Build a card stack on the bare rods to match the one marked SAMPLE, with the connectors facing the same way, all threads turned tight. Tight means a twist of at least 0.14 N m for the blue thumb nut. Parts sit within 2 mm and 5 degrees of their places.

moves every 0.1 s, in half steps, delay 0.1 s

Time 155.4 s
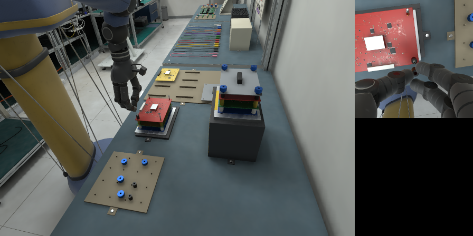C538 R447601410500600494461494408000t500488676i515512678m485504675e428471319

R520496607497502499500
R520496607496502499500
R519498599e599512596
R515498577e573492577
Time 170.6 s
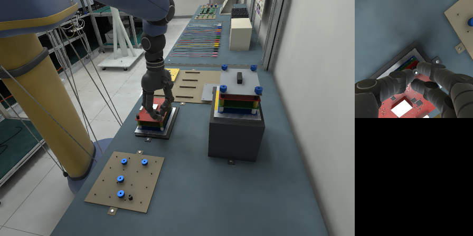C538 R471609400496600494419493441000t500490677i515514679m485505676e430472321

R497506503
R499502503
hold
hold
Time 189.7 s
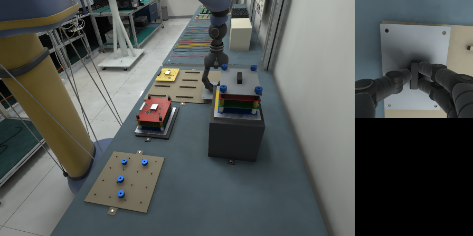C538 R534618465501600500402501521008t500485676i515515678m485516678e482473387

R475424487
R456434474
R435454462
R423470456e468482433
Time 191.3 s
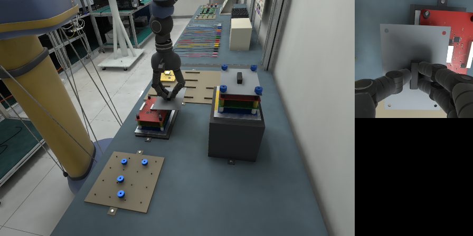C538 R478601418501600501402501521008t500485676i515515678m485516678e442462329

R485498486
hold
R499496503
hold
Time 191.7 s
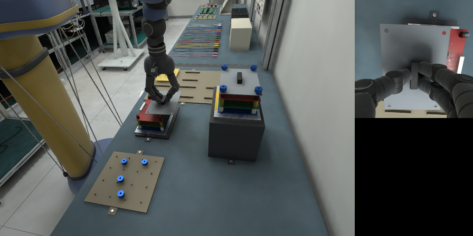C538 R475601415501600501402501521008t500485676i515515678m485516678e440462327

R496496501
R484496503
R473498507
R463500510499502503500t500513495m500489496
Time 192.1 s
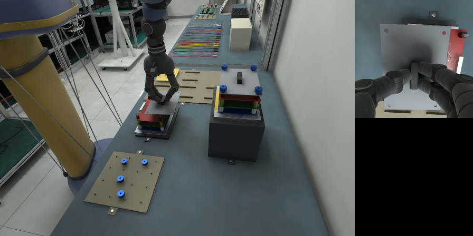C538 R473601415501600500402501521008t500485676i515515678m485516678e439462327

R458500512
R461498510499502503500
R467498509501502502500
R478498505501502502500
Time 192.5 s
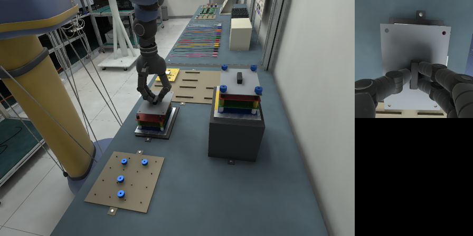C538 R466601417499600500403499523008t500484676i515515678m485516678e438464327

hold
hold
hold
R499498503
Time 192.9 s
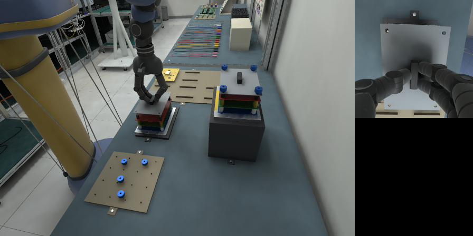C538 R464601417498600500403498523008t500484676i515515678m485516678e438464327

R499504503
R499506503
R499508503
R498508501
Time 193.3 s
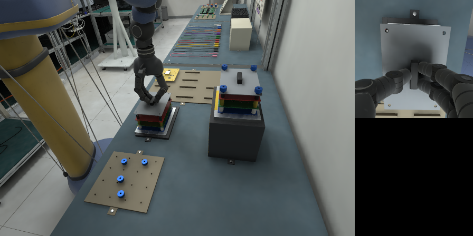C538 R464603418498600500403498523008t500484676i515515678m485516678e439465327

R496508501e499498498
R497506503
R499506503
R499504503
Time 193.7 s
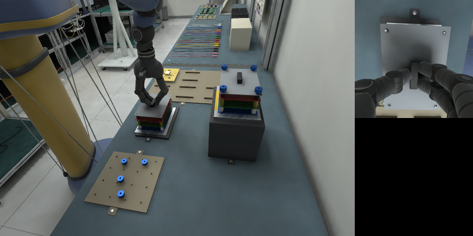C538 R464605417498600500403498524008t500484676i515515678m485516678e440465328

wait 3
R496500501t500508497i500493497m500493497
R496502501t500501500i500499500m500499500
Rt500499500i500501500m500501500
Rt500497500i500503500m500503500
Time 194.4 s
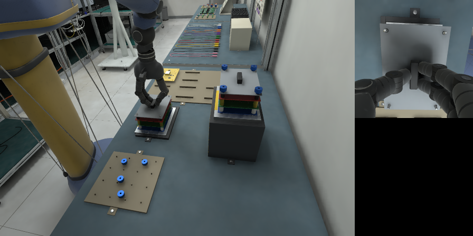C538 R464606417498600500403499523011t500483677i515516678m485517678e440466328

Rt500497500i500504500m500504500
Rt500493500i500507500m500506500
Rt500491500
R498494501t500490500
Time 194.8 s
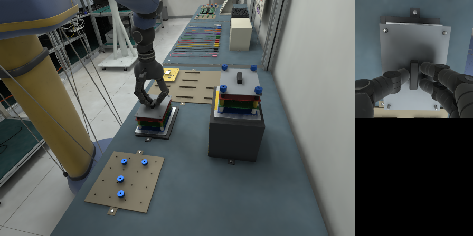C538 R464606417499600500403499523021t500479676i515522678m485522678e440466328

R498480494500496500500t500492501
R495466478500488500500t500497501m500501500
R493464446500472500500t500501500
R490470417499458498500t500503500
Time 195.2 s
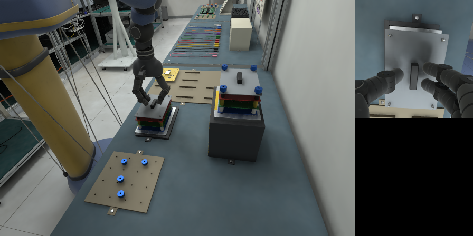C538 R464601411499600500401499513029t500472677i515524678m485524678e433463322

R488484399499450498500
R488494392500448500500e387508438
R488498392500446500500
R488498392500446500500
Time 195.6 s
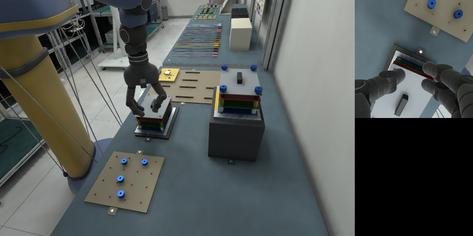C538 R462599388499600500404499474027t500474677i515524678m485524678e409463309

R491498396500446500500
R490504398499448498500
R489522407501454497500
R490542423500460500500
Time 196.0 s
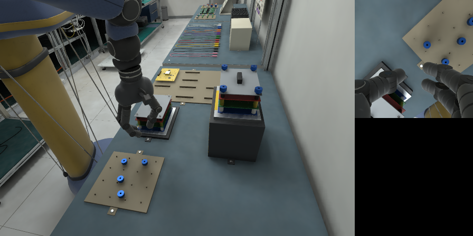C538 R460602365500600501420500439027t500474677i515524678m485524678e390463301

R494562449500474500500
R498568473499486498500
R497558490
R498538501
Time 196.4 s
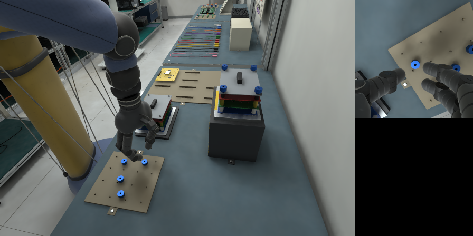C538 R459616357499600501429500429027t500474677i515524678m485524678e391466302

R497516503
hold
R496496501
hold
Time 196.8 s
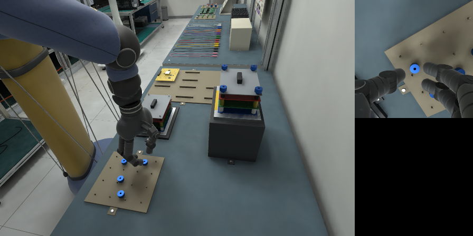C538 R459618357500600501429500429027t500474677i515524678m485524678e391466302

R499500503
R501506502
R501514502
R501522502
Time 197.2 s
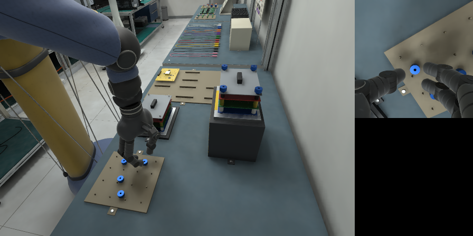C538 R460620357500600501429500429027t500474677i515524678m485524678e393467303

R499526504500498500500
R497522503
R498514501
R496506501
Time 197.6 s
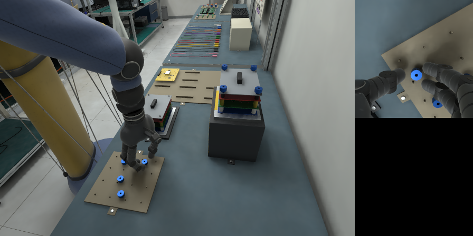C538 R460626357499600501430500429027t500474677i515524678m485524678e396469304

hold
hold
Rt500505500i500494500m500495500
hold
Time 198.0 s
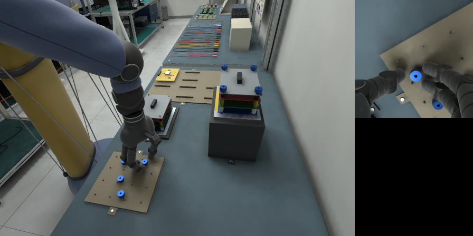C538 R460626357500600501430500429025t500475677i515523678m485523678e396469304

Rt500505500
Rt500505500i500494500m500495500
Rt500505500i500494500m500495500
Rt500505500i500494500m500495500
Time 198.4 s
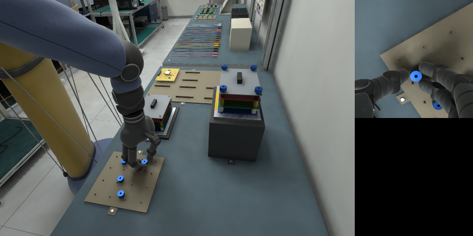C538 R460626357500600501430500429011t500482677i515515678m485517678e396469304

Rt500505500i500494500m500495500
Rt500500499i500499500m500495500
Rt500502499i500497499m500499500
Rt500505497i500495497m500497498
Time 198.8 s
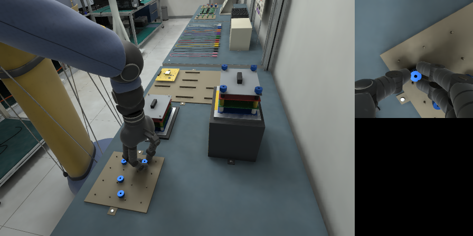C538 R460626357500600501430500429008t500483677i515513679m485514679e396469304

Rt500508497
Rt500506498i500496498
Rm500497499
Rm500496499
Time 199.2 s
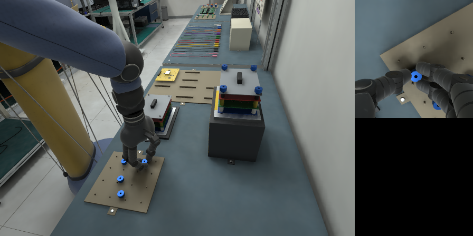C538 R460626357500600501430500429006t500484676i515513678m485515678e396469304

Rt500506498i500495498
hold
Rm500496498
R499492503m500495498
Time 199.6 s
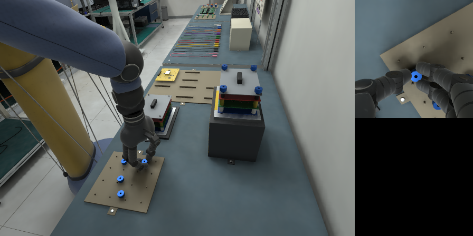C538 R460626357500600501430500429006t500485676i515513678m485514678e396469304

R499478503
R498462501t500506498
R496442501
R496428508500494500500t500507497i500494498
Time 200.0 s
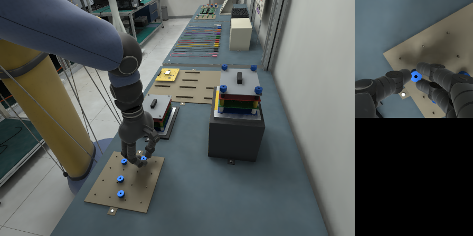C538 R460619357500600501430500429006t500485676i515513678m485514678e391467302

R494424521500482500500m500495498
R490430539498466501500
R483444558499446503500
R478458574501428502500
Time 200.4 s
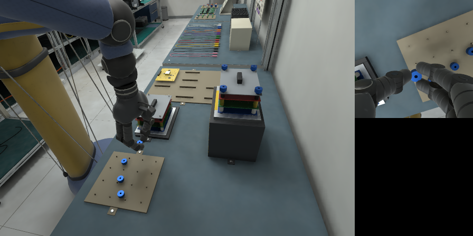C538 R457604365500600500450500414006t500485676i515513678m485514678e388464301

R475474584501418502500e537498509
R474484588500414500500e549500516
R473492586500414500500e554502518
R471496587501414502500e559504519
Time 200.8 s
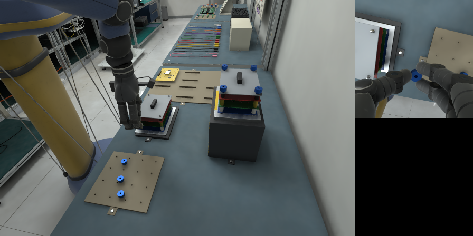C538 R452601383500600500511500401006t500485676i515513678m485514678e398464304

R473496585501418502500e562504522
R474498576503426501500
R481498557502446499500
R486496536500466500500
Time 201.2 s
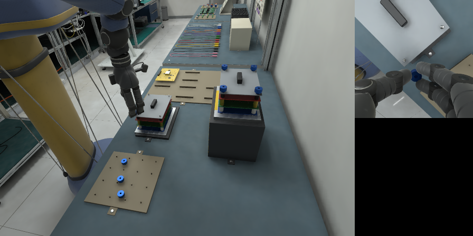C538 R447601398500600500560500420006t500485676i515513678m485514678e411466310

R493496517501484502500
hold
hold
R497498503
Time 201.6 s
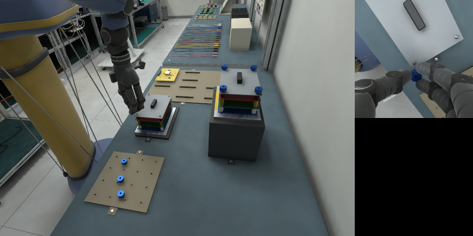C538 R447601400499600500566500425006t500485676i515513678m485514678e413466311

R497498505499500498500
R501500508497500497500
R503502510497500497500
R503504510497500497500
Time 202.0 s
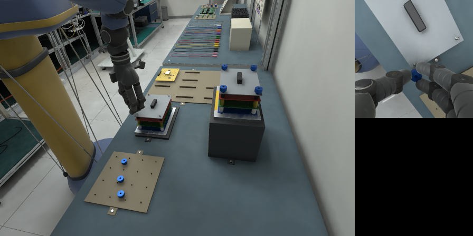C538 R447601402501600498566498425006t500485676i515513678m485514678e415467312

R501504508495500497500
R501502508494500496500
R502504508
R500506506
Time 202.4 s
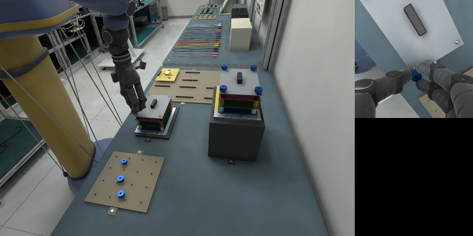C538 R448603403503600496566495425006t500485676i515513678m485514678e419468314

R499506503
R499506503
R497506503
R497506503
